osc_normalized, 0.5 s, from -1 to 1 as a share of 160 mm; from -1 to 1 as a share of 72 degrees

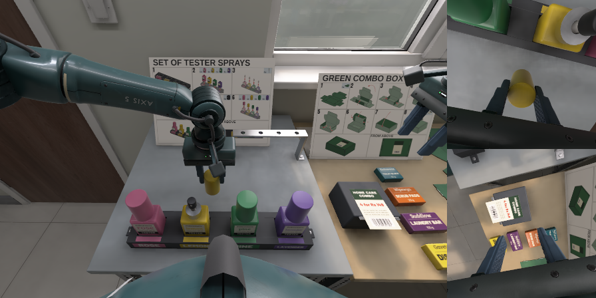R 423 -412 224, -1 0 -100, 100 -1 -1, 54. L 415 29 101, 0 -1 -100, 0 100 -1, 40. Base. Head 0 45. Camera 111 0 503, 71 0 -70, 0 -100 0

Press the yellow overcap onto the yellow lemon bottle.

[0.000, 0.000, 0.000, 0.000, 0.000, 0.000, 0.02, -0.239, 0.086, 0.603, -0.001, -0.001, -0.003, 0.35, 0.000, 0.000, 0.000, 0.000, 0.000]
